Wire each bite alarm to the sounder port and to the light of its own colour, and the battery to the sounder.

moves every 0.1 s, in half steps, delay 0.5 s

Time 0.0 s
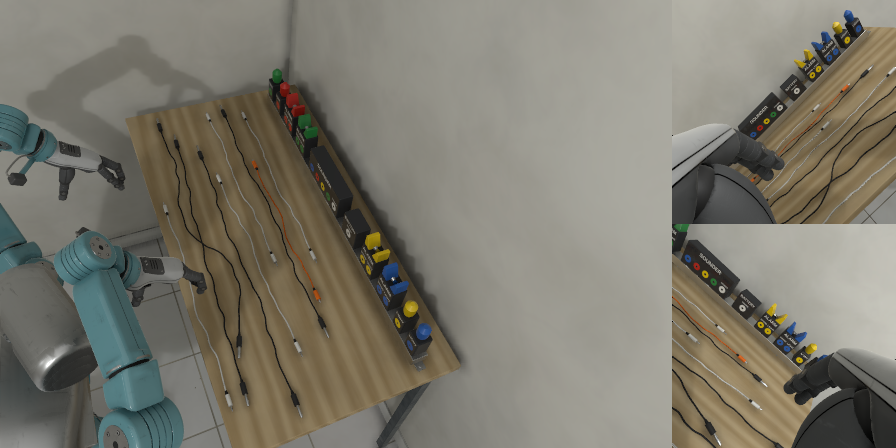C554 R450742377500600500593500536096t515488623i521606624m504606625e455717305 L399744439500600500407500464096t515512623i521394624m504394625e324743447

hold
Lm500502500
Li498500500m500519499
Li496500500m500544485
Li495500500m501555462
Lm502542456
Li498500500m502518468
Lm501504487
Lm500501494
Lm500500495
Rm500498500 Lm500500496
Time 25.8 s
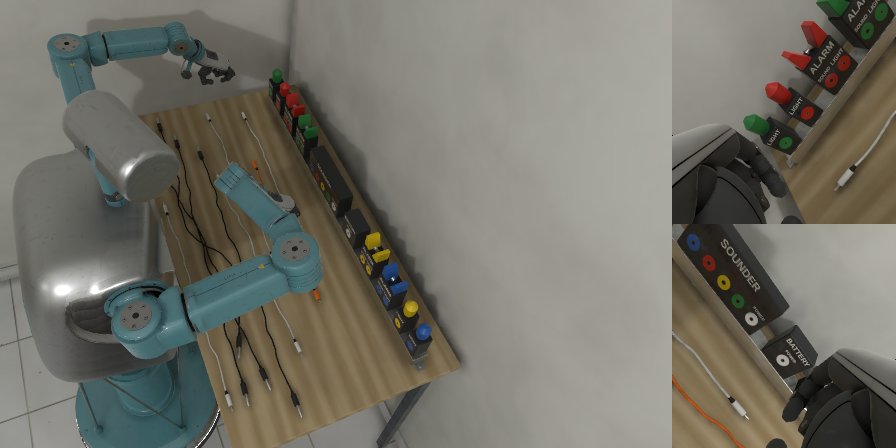C554 R504789453508598481592500539010t518530606i518565608m506544574e511729390 L448789589492598519408500462010t518471606i518435608m506456574e364736537

hold
hold
hold
L502502502
hold
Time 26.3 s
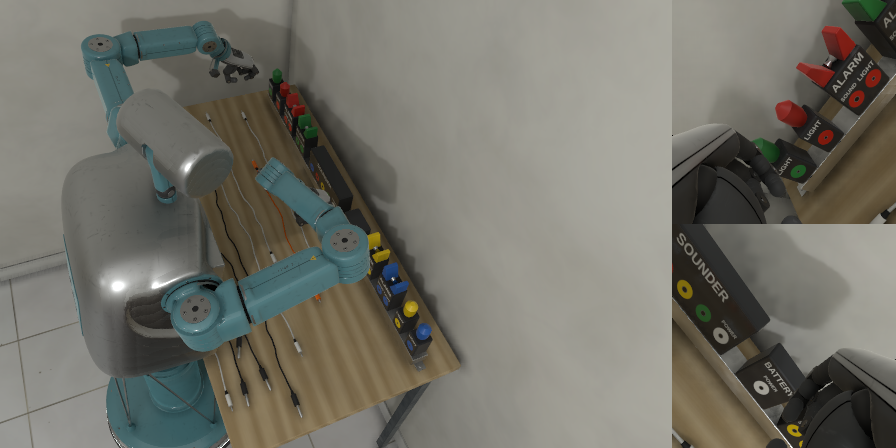C554 R524789459509598481591500541010t518530606i518565608m506544574e534729396 L464789593491598519409500459010t518471606i518435608m506456574e383736539

hold
hold
R500504500 L500504500
R502522500 L504522500
R504544498 L506544500
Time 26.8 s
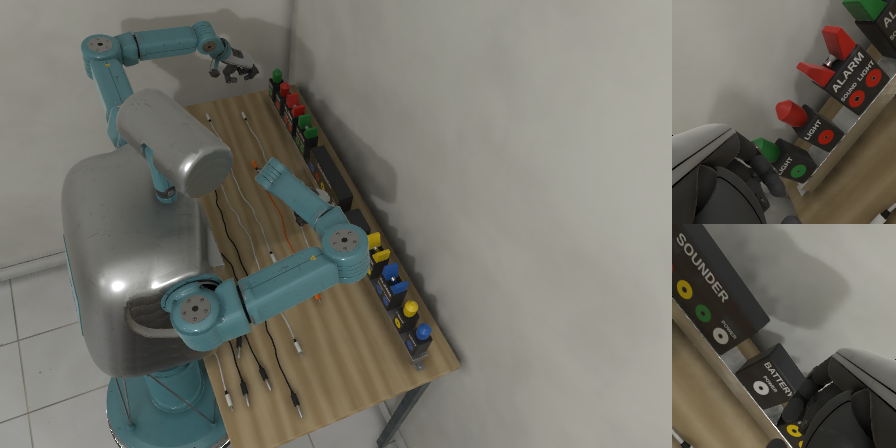C554 R523789459509598481591500541010t518530606i518565608m506544574e534729396 L463789593491598519409500459010t518471606i518435608m506456574e383736539

R508570500500502500500 L508570502
R510590499 L510590501
R508604498e498556508 L510604499500502500500
R504606498500502502500e494556508 L506606500
R502592500e492552508 L504592500
R500574500500500500500e492542506 L502572500
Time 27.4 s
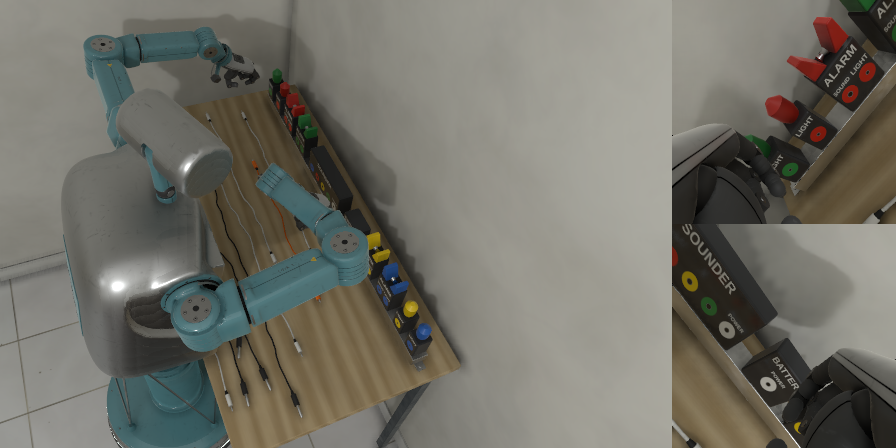C554 R524795458509598481591500541010t518530606i518565608m506544574e535732396 L464795593491598519409500459010t518471606i518435608m506456574e384736540

R500550498 L500550498
R500532500t500502500i500497500 L500532500t500497500i500503500
R500522500t500504500i501495500 L498524500t500495500i500505500
R500520500t500504500 L500520500
R500512500t500503500i501495500 Li500505500
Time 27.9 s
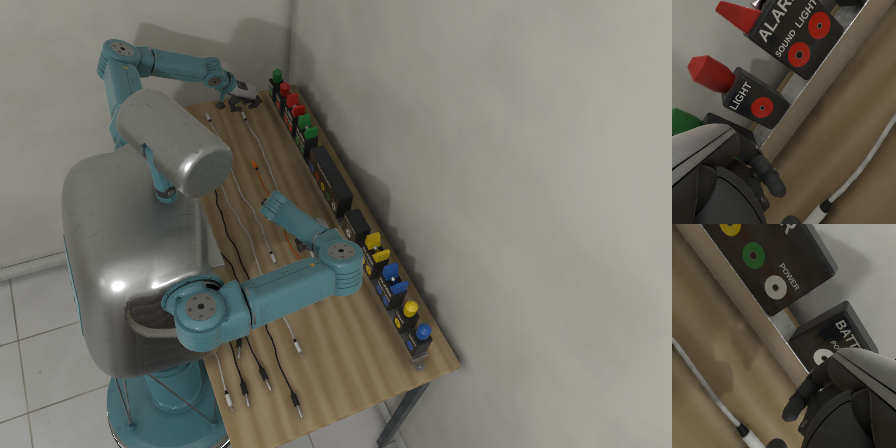C554 R525820458508598480592501540010t518530606i518565608m506544574e534746399 L466820593491598519408500460010t518471606i518435608m506456574e391741543

Rt500502500i500496501 Lt500498500i500504501
Rt500502500i500496501 Li500504501
Rt500502500i500496501 Lt500498500i500504501
Rt500503500i500495501 Lt500497500i501505500
Rt500500499i500499499 Lt500501500i500501500
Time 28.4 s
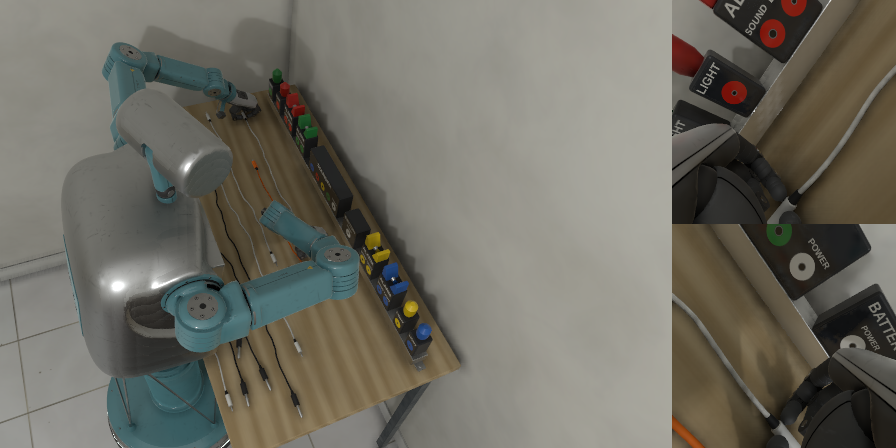C554 R525828458509598480592500540004t518533606i519560607m506544574e533752399 L466828593492598519408500460004t518467606i518440607m506456574e394744544

Rt501505497i501495497m500500498 Lt501497497i501504497m500500499
Rt501509494i502491494m500500497 Lt501492495i501508495m500500497
Rt501511494i502490495m500500497 Lt501488493i502510494
R498496498t501511494i502489494m500500497 L498496500m500500497
R498488498m500500497 L498488500t501488494i502511494m500500497
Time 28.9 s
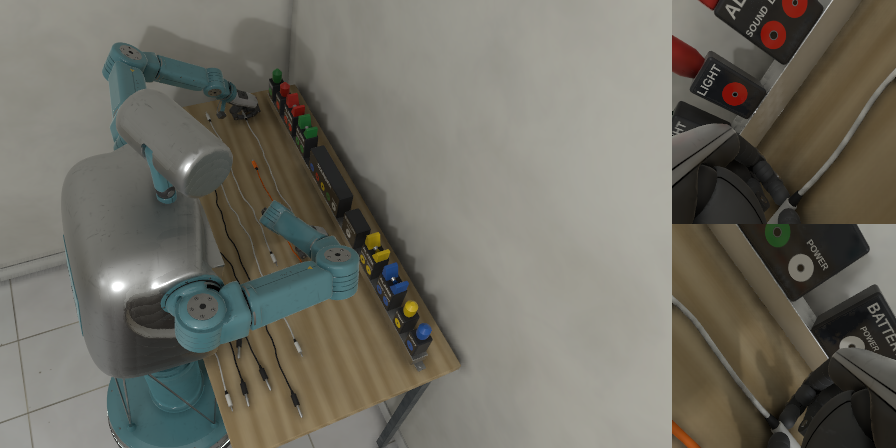C554 R526827458509598481592500540000t518535607i518556608m506544574e533752399 L466827593492598519408501460000t518465607i519444608m506456574e394744544

R500480500t501509496i502490495m500500497 L498480500t501491496i502510495m500500497
R500476500t501505498i501494497m500500497 L502476496t500495498i500506497m500500497
R498472502500498500500t500503499i500495498m500500497 L511466479500502500500t501497499i499505497m500500497
R498466504500496500500m500500497 L519454457500504500500i500505497m500500497
R504456496500488502500m500500497e513462483 L534448426498512498500m500500497
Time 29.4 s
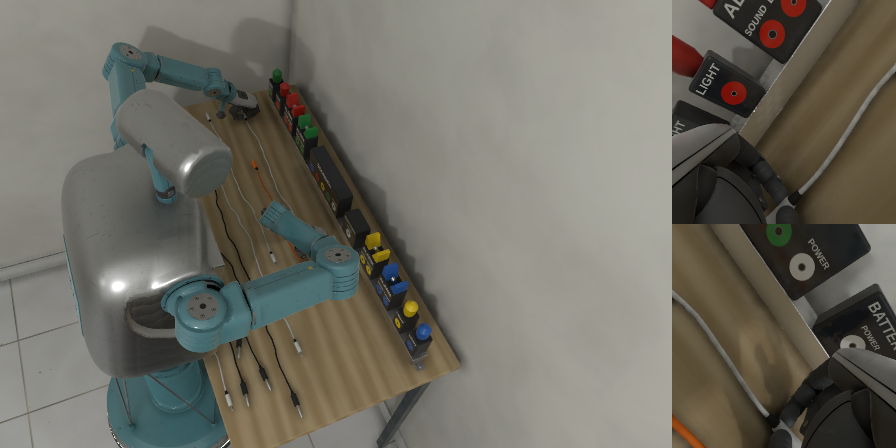C554 R525827458508598481592500540000t518537605i519556607m506544570e533752399 L466827593492598519408500460000t518463605i519444607m507456570e394744544

R509448483500478502500t501504498i501495497 L544450401498522498500m500500497
R514450471500472502500 L552456389496528498500t501495498i501506497m500499498
R518456463502470502500m500501498 L553462385496530496500t501494497i501507496
R521462457502468504500 L553466383496532496500t501492496i501508495
R523466453500468504500t500505497i501494496m500501499 L553470381496534496500t501494497i501507496m500500499
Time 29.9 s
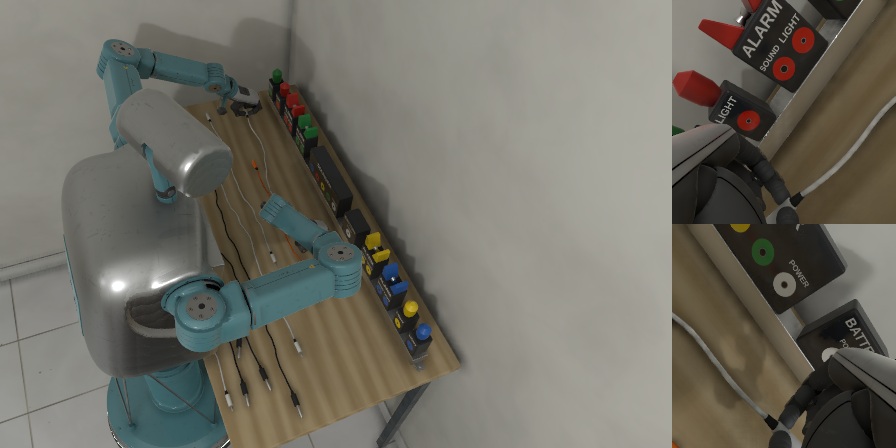C554 R525820459509598481591500542000t518536606i519556608m506544565e534748399 L469818587492598519408500462000t518464605i519445608m507456566e391741543

R525468450500466504500t501507497i502493496e517464407 L555472381494534496500t501496498i501505497
R525472450500464504500t501508497i502492495e510468403 L555476381494536496500
R525474450500464502500t501509496i502490494e504472402 L555476381496538496500
R525476450500464502500t501510495i501489493e498478400 L555476381496538494500
R527478448500462504500e490480398 L555478383494538494500e567522514
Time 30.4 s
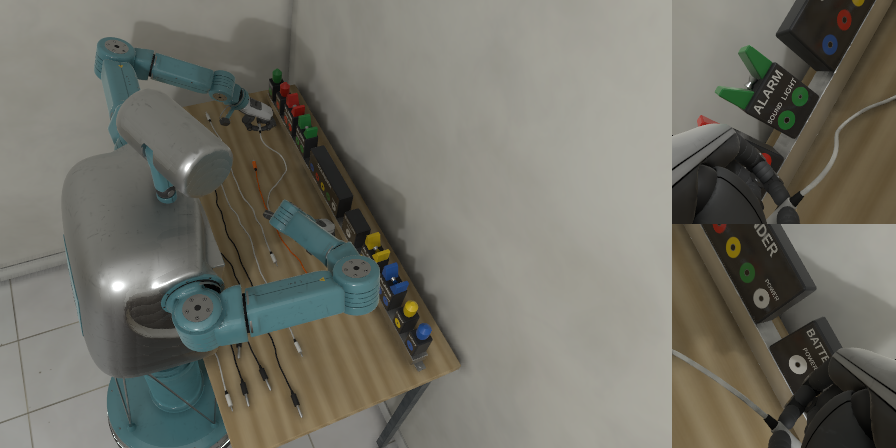C554 R530808450511598485576502565000t518536606i519556608m506545562e540737383 L483807557500598518401502487000t518464605i519445608m507455563e389739542

R527478446500462504500t502511494i501488492e482482401 L555480383494538496500e579520513
R527480448500462504500t502511495e478482405 L557480382496538496500
R527482448500462504500e473482417 L555482381496538496500
R529482448500462504500e471488424 L555482381494538494500
R527480446502462504500e470488434 L555482381494538494500
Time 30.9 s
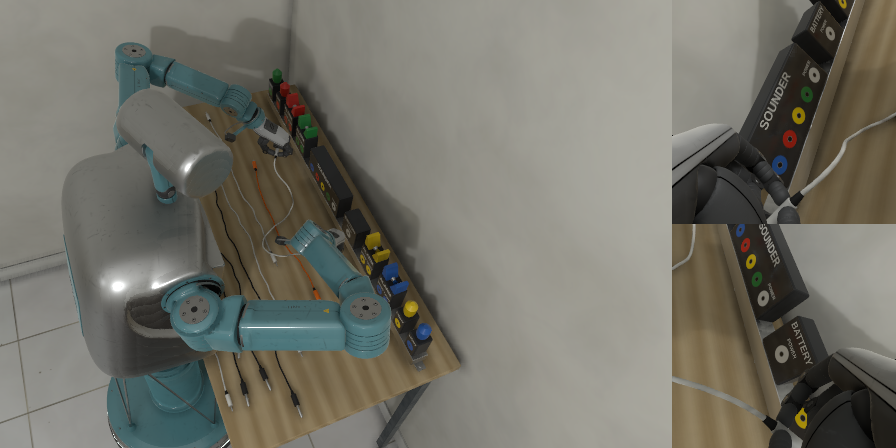C554 R536801437513599489551503586000t518537605i522555608m506545562e542729358 L497801525509599512402506521000t518464606i519445608m507455562e400744546

R527486446500462504500e472500438 L555486383496536496500t500495498
R531482448500462502500e475506447 L559482382496536494500t500496499
R529486446500462502500e479514455 L557486380496536496500
R529486448500464502500 L557486382496534496500t500495498
R527486448500466504500 L557484382496532494500t500496498
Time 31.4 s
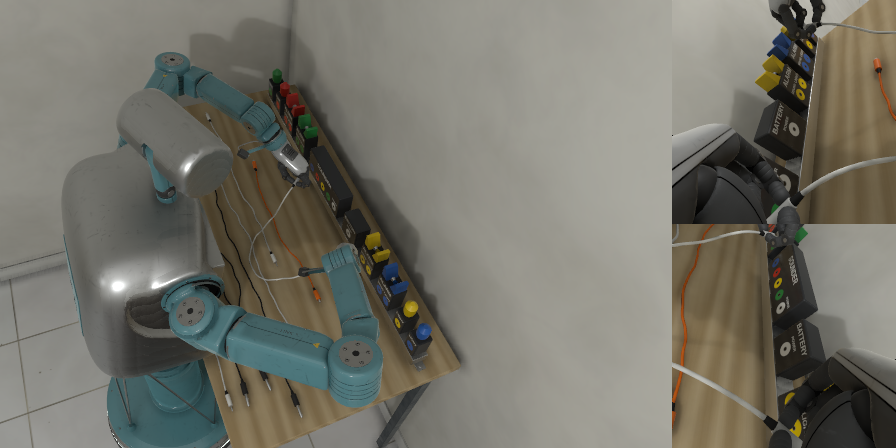C554 R543796424513599494522503598000t518537606i519555608m506545562e536725334 L511796497515599505414511550000t518464606i519445608m507455562e424750548

R527486448502466504500 L557486380494532494500t501495498i501506496
R529488448502468502500 L559486380496530496500t501494498i501507496
R531490448500470502500t502510496i502489493 L559488384496528496500t501493497i502508495e591496413
R529492454500478502500t502509496i502490493 L556490393498522496500t501491496i502509494e577494413
R526492460500484500500t501505499i501493496 L551494407498514496500t501490495i502510493e561496418
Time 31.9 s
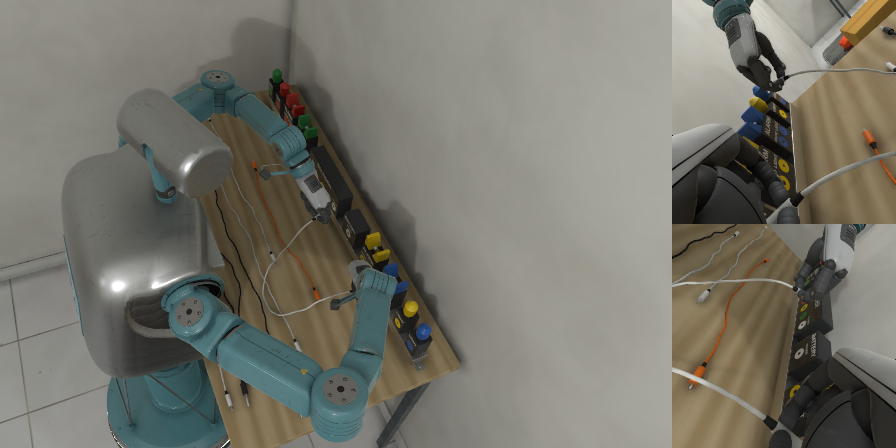C554 R551791409511599500486502599000t518537606i519555608m506545562e529727321 L528792462518598495437516576000t518464606i519445608m507455562e454754538

R520496473t501504499 L538496434498508498500t501489494i502511492
R517500485 L526498460t501490495
R512502493498500500500i499494496 L519500479t501491496i500511493
R508502496 L513502485t501495498i501508496
R504500498 L508502492t501496499i501506497
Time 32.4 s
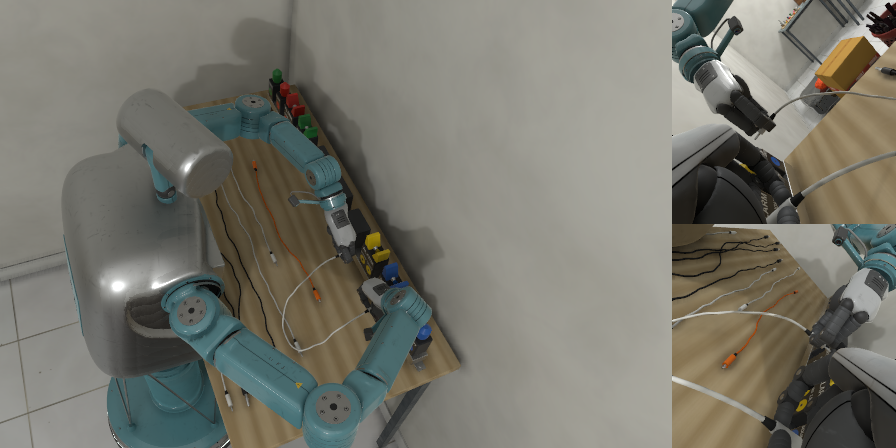C554 R558788396508600504462500592000t518537606i524554608m506545562e527732316 L543789431519597487458519589000t518464606i519445608m507455562e479755517

Li500506496
hold
hold
hold
hold
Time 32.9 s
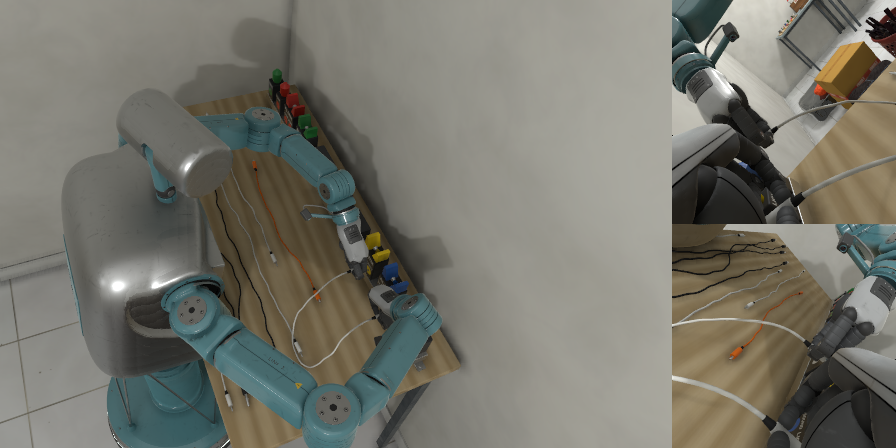C554 R562788393508600503460500592000t518536607i519555608m506545562e527732316 L549789422519597486460520590000t518464606i519445608m507455562e485754505

hold
B499494500
B498481499
B497468497
B497465497
B498474498
B500489499
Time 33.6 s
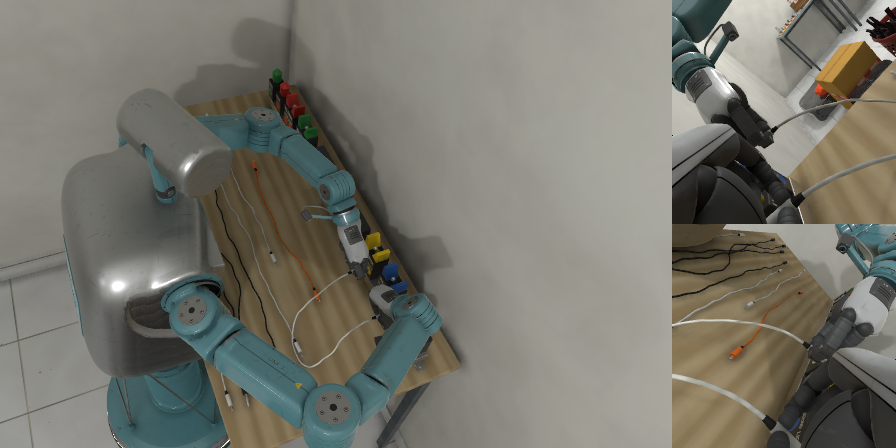C554 R562788393508600503460501592000t518536607i519555608m506545562e527732316 L549789422519597486460521589000t518464606i519445608m507455562e486754505

hold
hold
hold
hold
hold
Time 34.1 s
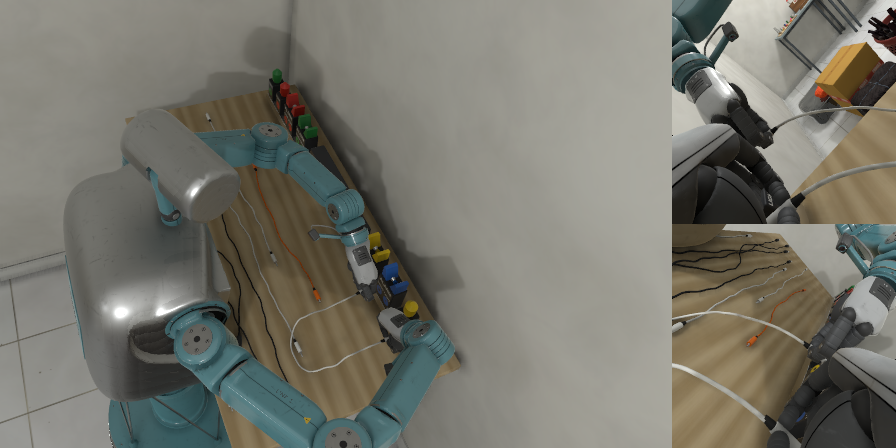C554 R566788378508600503460500592000t518536607i519555608m506545562e530732302 L553789407519597486461520590000t518464606i519445608m507455562e491754491

hold
hold
hold
hold
hold
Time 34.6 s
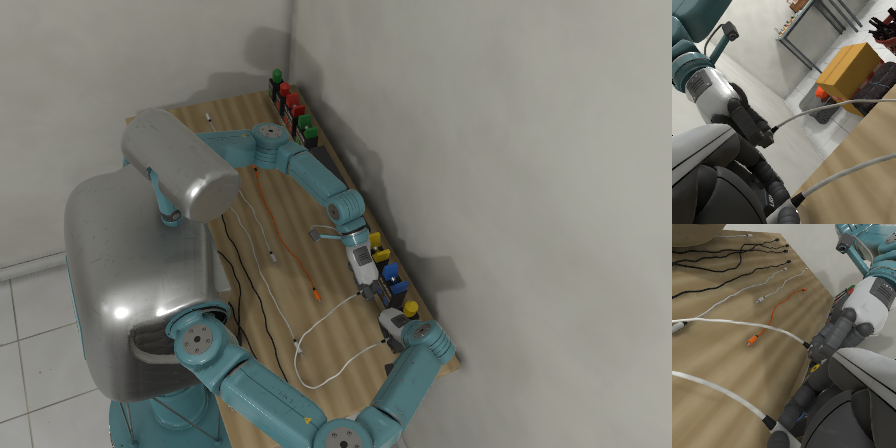C554 R566788378508600503460501592000t518536607i519555608m506545562e530732302 L554789408519597486461520590000t518464606i519445608m507455562e491754491

R504522502500498500500 L506520502
R512546505500496500500 L512544505
R521570511500492500500 L520570507500502500500
R525584513502490500500 L525584509500504498500
R525586513502490500500t501506497e528528540 L527586510i502507495
R525578511500494500500t501507497i502492495 L525578511500502498500t501493498i502508495
R521558509500496500500t501508496i502491494 L521558509t501492497i502509494
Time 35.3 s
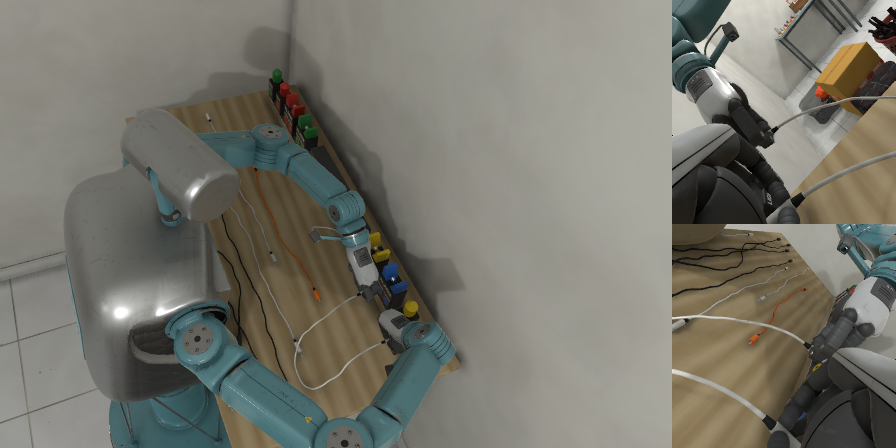C554 R567791378508600503460501591000t518536607i519555608m506545562e531733302 L554791408519597486461520590000t518464606i519445608m507455562e491755491

R514538507t501507497i502492495 L514538507t501491496i501510493
R508516504t501505498i501494496 L508518504t501495498i500507495
Rt500505498 Lt501496499
R500500500
Li500506496
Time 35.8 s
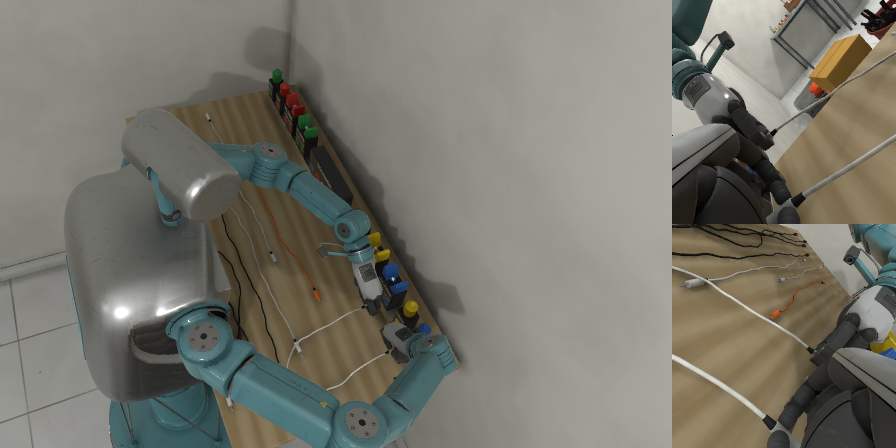C554 R573812382507600504453500588000t518536607i519555608m506545562e537740311 L560812411519597485463521591000t518464606i520445608m507455562e490766486

Lt501495498
hold
hold
R504498502500504500500 L506500502500502500500
R512498505498510500500 L512500503500506500500
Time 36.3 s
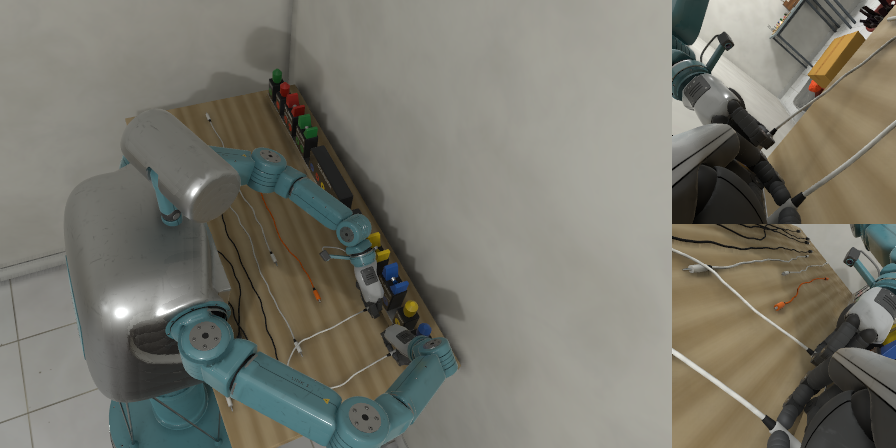C554 R575815382507600505453500588000t518536607i520555608m506545562e539742314 L562815411520597485463521591000t518464607i519445608m507455562e489769484

R514498507498510500500 L514500503500506500500
R512500505 L512500503
R510498505 L510498505
R510498505 L508496506
R508496504 L506492506
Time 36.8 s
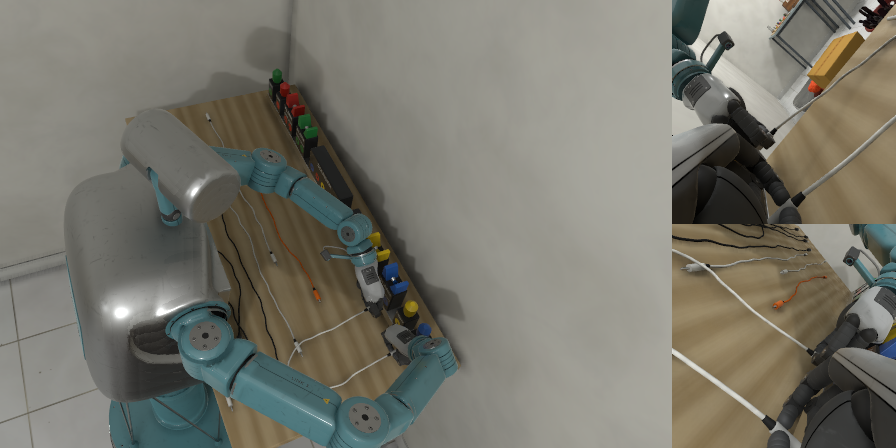C554 R575815382508600504454500589000t518536607i519555608m506545562e539742314 L563815412520597485464521591000t519464607i519445608m507455562e490769484

R506494502 L504490506
R506494502i501493495 L504492504t500494497i502507496
R504496502t501507497i501492494 L504496504500500498500t500492496i502508495
Rt501508496i501490493 Lt500491496i502509494
Rt501510495i502489492 Lt500490495i501511493
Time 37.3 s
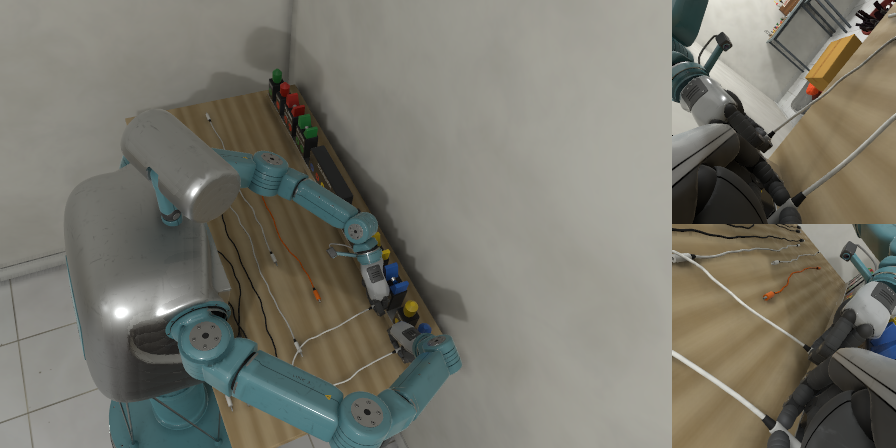C554 R578815384508600503457500590000t518536607i519555608m506545562e540742316 L566815413519597485466521592000t519464607i519445608m507455562e491769481

Rt501511494i503488491 Lt500488494i501512492
Rt501512494
hold
Lt500488493
hold
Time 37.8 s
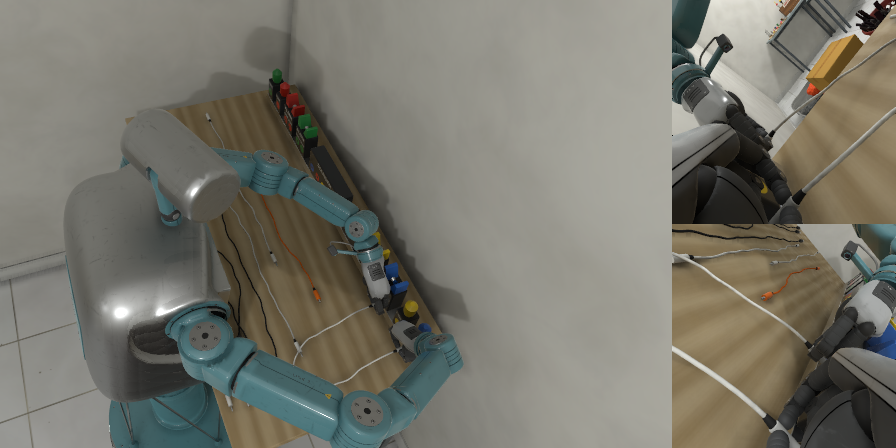C554 R579814384508600503457500590000t519536607i519555608m506545562e540742317 L566814413520597485467521592000t519464607i521445608m507455562e491768481

hold
hold
R506498502505502490500 L506498506504498492500
R510498503509502481500t501518489i504482486m500500501 L511498509507496484500t501482489i504518486m500500501e497492518
R514496503509502481500t502522485i505479482 L515498513505496486500t502477485i506521482
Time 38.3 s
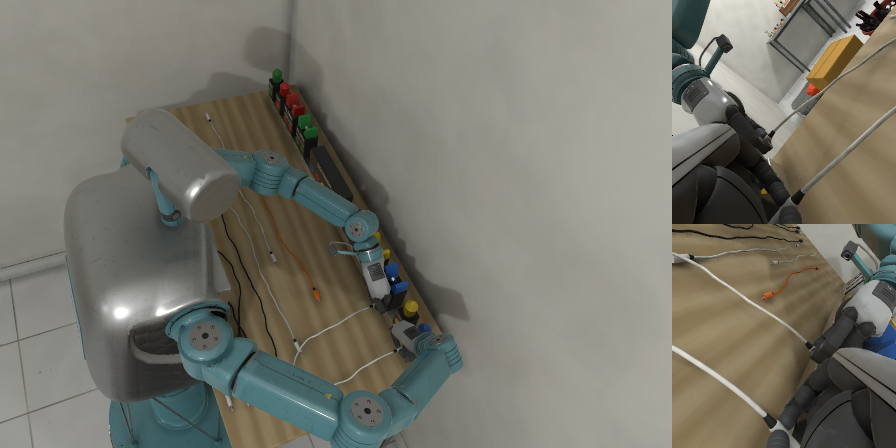C554 R579814384507600503457500590000t519536606i519555608m506545562e540742317 L566814413520597485467521592000t519464607i519445608m507455562e491768481

R516494503507500486500i506478481 L515498515504498492500t502477484i506522481
R520492505t502523485 L519498517t502476484
R524492507i505477481m500500499 L521498521i506523481
R522492507502502496500
hold
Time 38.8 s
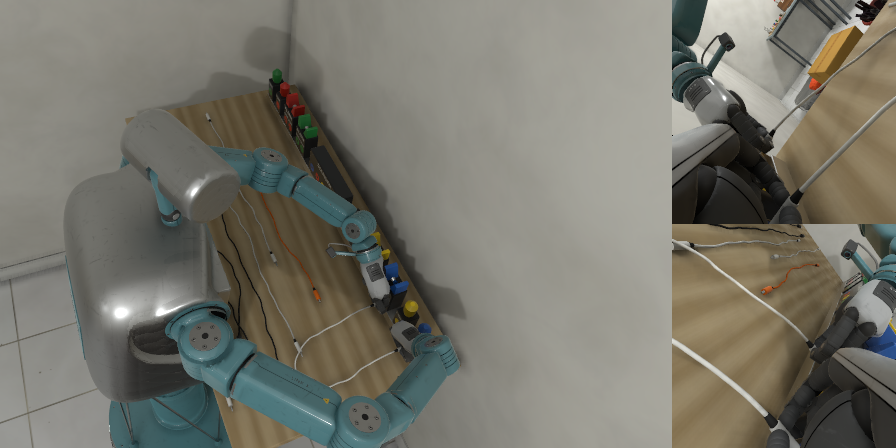C554 R580814384515599507458500591000t519537606i519555608m506545563e539742314 L567813414527596488467521592000t519464607i519445608m507455563e491767483

hold
L511498513
Lt499478484i506524479
L511498515500496498500
R516492505 L513498517
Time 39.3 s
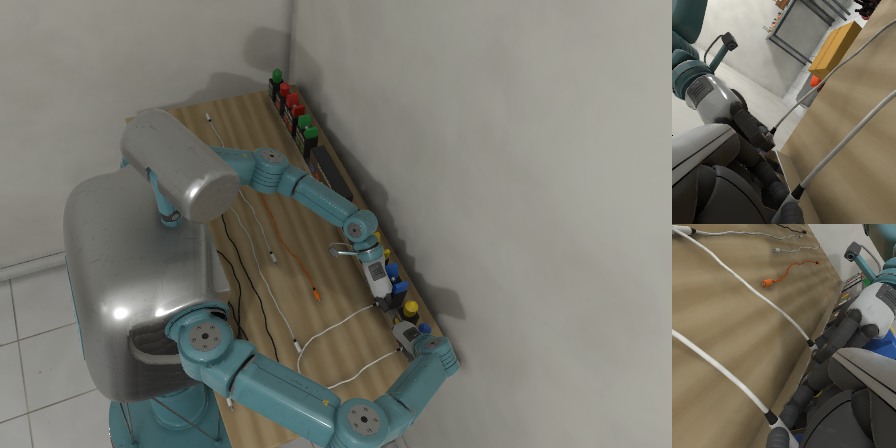C554 R582814385519598509457501590000t520538606i519556608m506545563e539743314 L569813415528595488468521592000t522462607i519444609m507455563e491767482

R518490505t501521486i506477479
L515498519
Rt501522483i505477482
Lt500477482i506523481
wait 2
R508494502 L504498508
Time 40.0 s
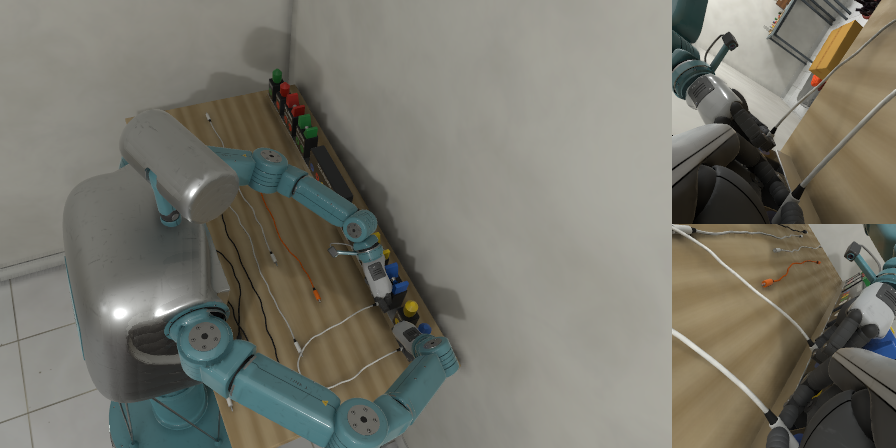C554 R582814385519598509457501590000t520538606i519556608m506545562e539743314 L569813415529595488468521592000t522462607i519444609m507455563e491767482

R498498498e495490490 L498498500
R496500498 L496498498
hold
R498498500t502521485i505478483
Rt501517488i504481486 L498498500
Rt501512493i503487492 Lt500482488i504519487
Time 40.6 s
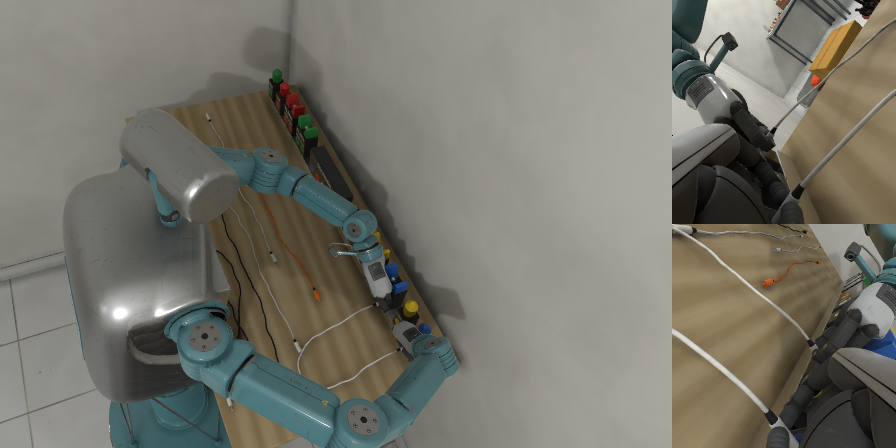C554 R582814385520598509457501590000t520538606i519556609m506545562e539743313 L569813415529595489468521592000t522462607i518444609m507455563e491767482

Rt500504498i501495498 Lt500494496i502507496
R498498500t500499500i501500500 Lt500501500i500499500
Ri500501500 Lt500501500
Rt501499499i500502499 Lt500502500i499498500
Rt500498499i499502499 Li499498499
Rt500495500i499506499m500499502 Lt500505500i499494499m500500502
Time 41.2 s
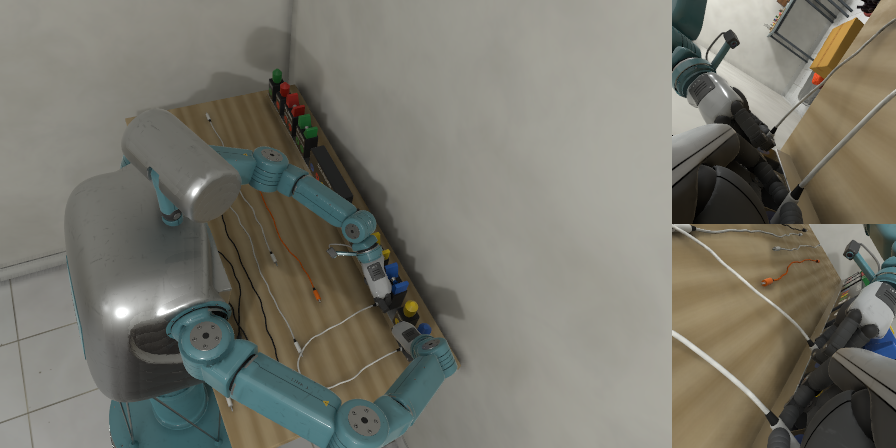C554 R582814385520597509458500591000t519538606i519556609m506545562e538742313 L569813415529595489467521592000t521462607i518444609m507455563e490767483

Rt499495500i499505499m500499506 Lt499506500i500495499m500501505
Rt499498501i500503500m500500507 Lt498504499i500497499m500500506
Rt499500500m500500506 Lt498500499i500500499m500500506
R500498500i500499500m500500506 L498498500t498498500m500500506
R494484496 L492484500
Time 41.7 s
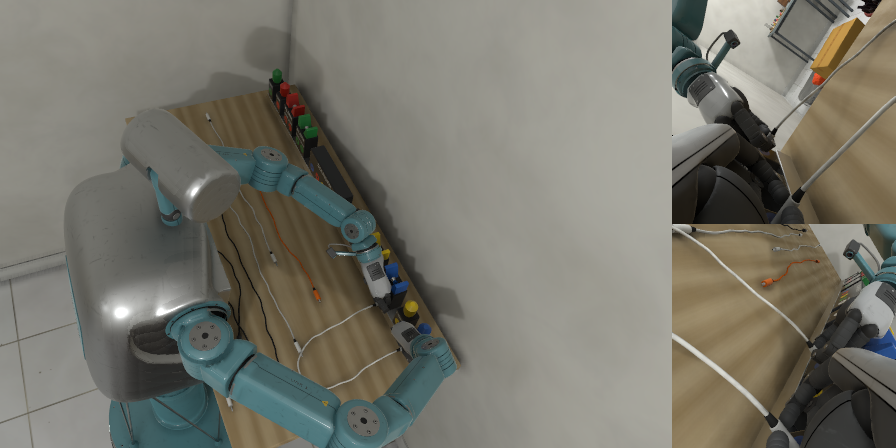C554 R581814385521597509458500591002t519535606i518559608m506545562e538742312 L568813414529595489467521592001t521465607i518442609m507455563e490767483

R486470495t500497500i500502500m500500503 L482470503t499502500i500498500
R480466493500504500500 L465460514500498500500m500500502
R474470496500508500500 L446458531500494502500
R468472502500516502500 L431462560500484504500e457474593
R463470510500524502500 L425466585500476504500
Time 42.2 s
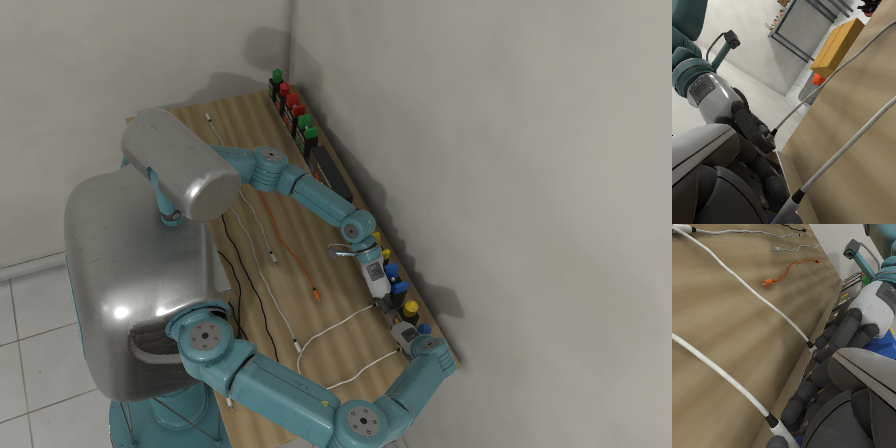C554 R581813385521597509458500591006t518532606i518562608m507544572e538742312 L568813414529595489467521592006t518468606i518438608m507456572e490767483

R461470520500530500500 L426470601500470504500
R463472526500532500500 L430472608500466506500
R464474530500534502500 L434476612502464506500
R466476532500536502500 L437480614502464508500
R466478534500538502500 L439482616502462508500
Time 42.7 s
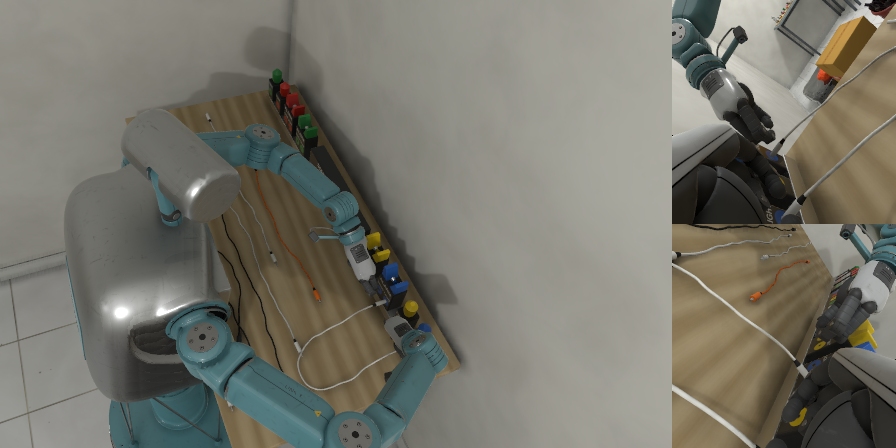C554 R575805384521597507466500594010t518529606i518564608m506544574e534738306 L556803424529595492459520589009t518470606i518436608m507456574e485762498

R466478536500540500500 L441482618502460508500e405474556
R468480538502540500500 L443484618502458506500e403470548
R470480538502540500500 L443484616500458506500
R470482540500542502500 L443484616500458508500
R470482542500542502500 L443486618502458508500
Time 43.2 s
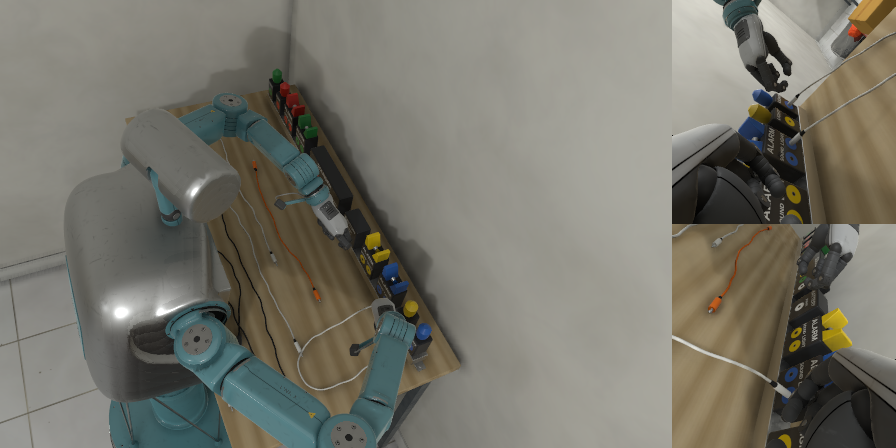C554 R565798391522598500496501600010t518529606i518564608m506544574e532732303 L537796453526596501433517572009t518470606i518436608m507456575e463759521

R473484544502542500500 L443488618502458508500
R472484542502542500500 L441488616502458506500
R470486542502542500500 L441486614502458506500
R471486544500542500500 L441488616502460508500
R473488546500540502500 L441490616502460508500
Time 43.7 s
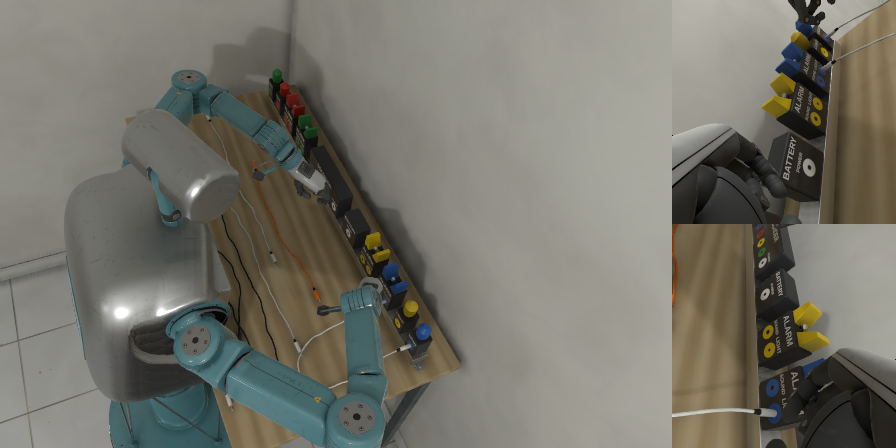C554 R556793401521598493532501595010t518529606i518564608m506544574e535727310 L522792484518598511410512542009t518470606i518436608m507456575e437752533

R473488546500540502500 L439492616502460506500
R473490546500538500500 L439490614502462506500
R473490546500536500500e502484596 L439490616502464506500
R473492548500534500500e496484594 L439494616502466506500
R473494548500532500500e493492587 L439496614502466504500
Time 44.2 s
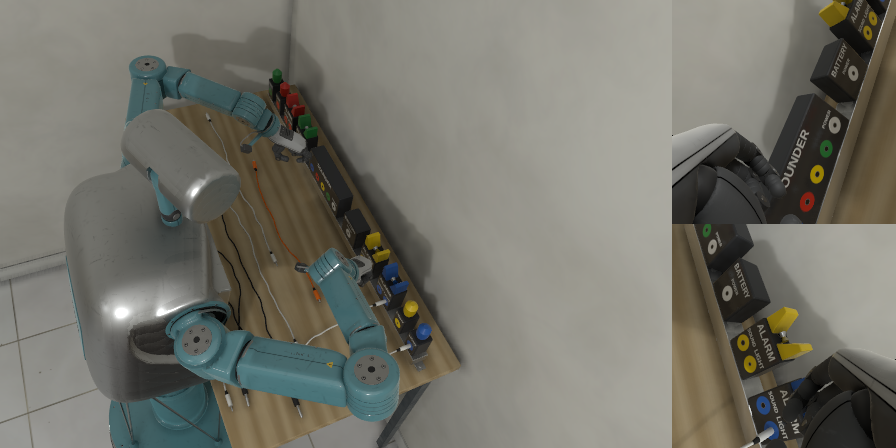C554 R549789412517598486564500577010t518529606i518564608m506544574e543724328 L506789515507598517400506505009t518470606i518436608m507456575e412744534

R475498544500526500500e487488579 L442498608502472504500
R478502539502520500500e484488567 L448500595500480504500
R486506529 L462506572500490502500
R491506519 L477506547502496500500
R496506508500500500500 L486506529
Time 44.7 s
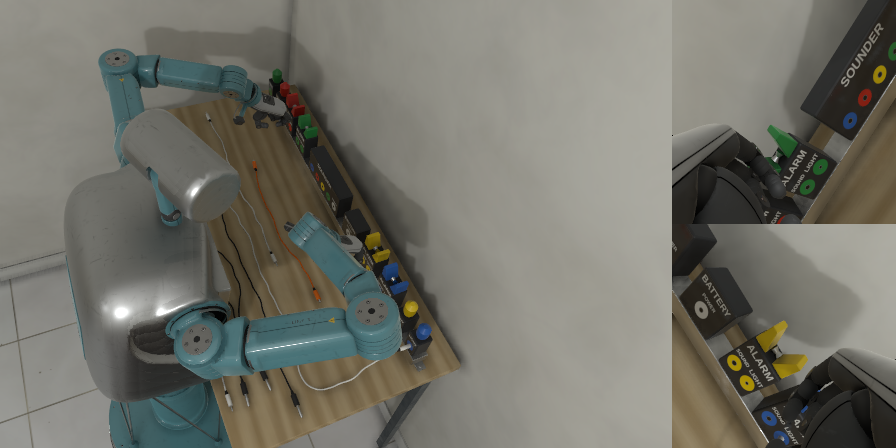C554 R541787424511598482586500551010t518529606i518564608m506544574e545720353 L489787546496598519404502472009t518470606i518436608m507456575e396738530

R498506504 L491506517
L496506508
hold
hold
hold
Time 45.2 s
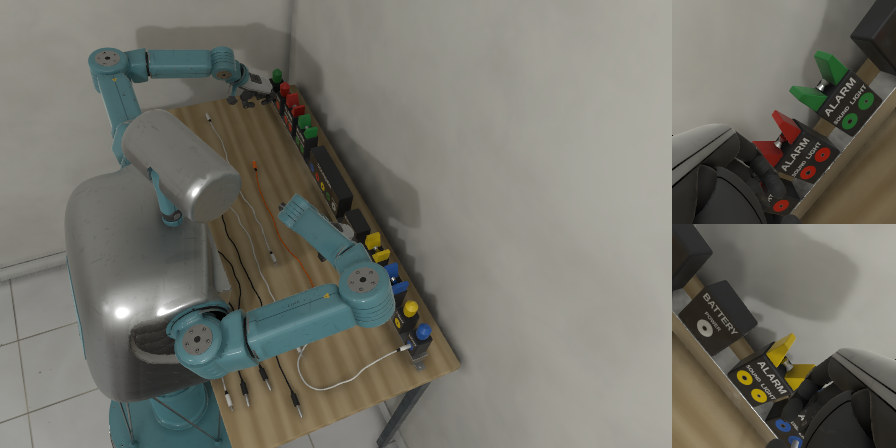C554 R537787432509598481591500541010t518529606i518564608m506544574e542719368 L478787565492598519408500460009t518470606i518436608m507456575e391736527

B498503500
B491511501
L498500502 B482523501
R494498502 B473534502
B467541502
B465544502
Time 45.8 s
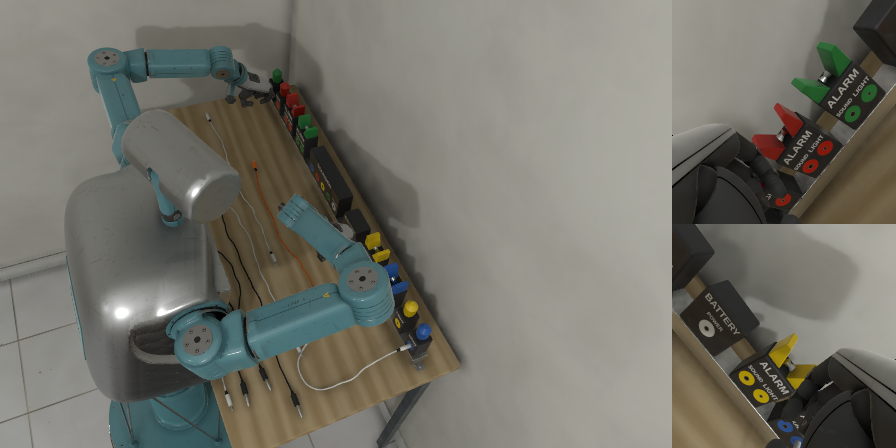C554 R537788432509598481591500540010t518529606i518564608m506544574e542720369 L478788567492598519408500460009t518470606i518436608m507456575e390736527

B465544502
B467541502
B473534502
B481525501
B490513501
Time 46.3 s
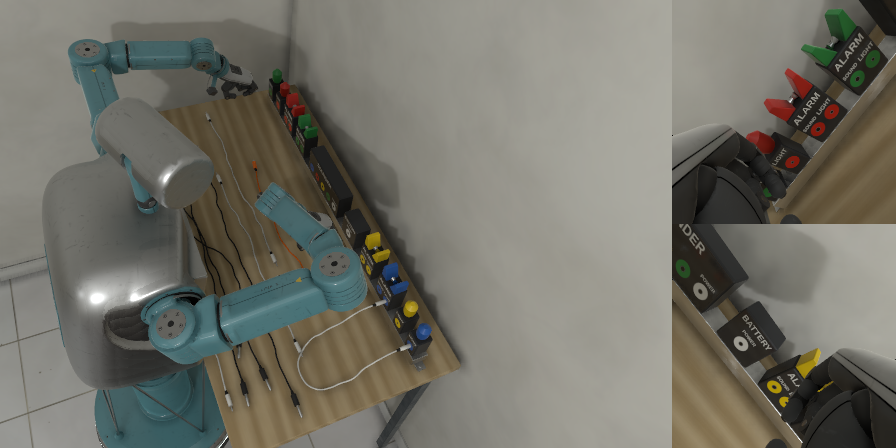C554 R521788441509598481591500541010t518529606i518564608m506544574e527720378 L461788575492598519409500460009t518470606i518436608m507456575e374736535

hold
hold
hold
hold
hold
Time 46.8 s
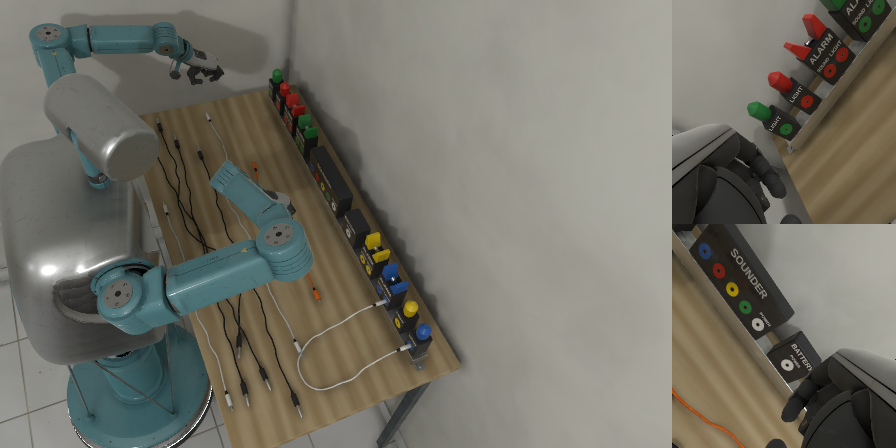C554 R497788454509598481591499542010t518529606i518564608m506544574e504720391 L436788588492598519409501459009t518470606i518436608m507456575e350736547

hold
hold
R500522500 L500522500
R502546498 L502546500
R504574498 L504574500
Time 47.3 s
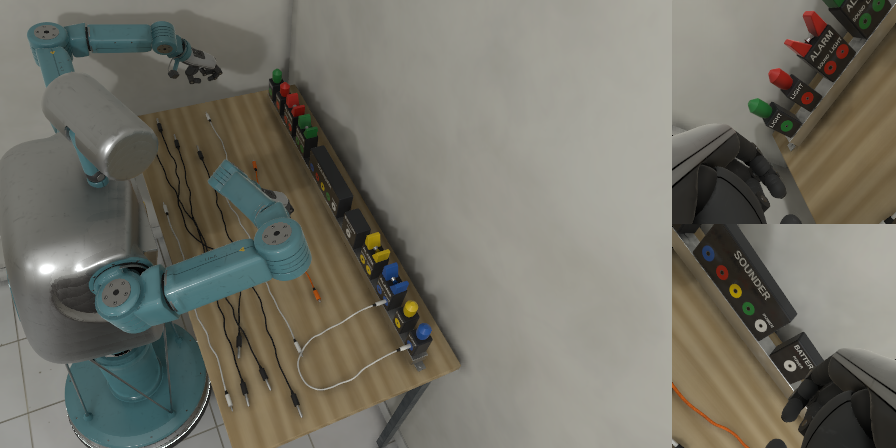C554 R497788454509598481591500542010t518529606i518564608m506544574e503720391 L436788588492598519409500459009t518470606i518436608m507456575e349736547

R504592498 L504592500
R502604498e503560520 L502604500
R502606498500502500500 L502606500500500502500
R500594500e501574510 L502594500
R500574498500500500500e500570500 L502574500500500500500
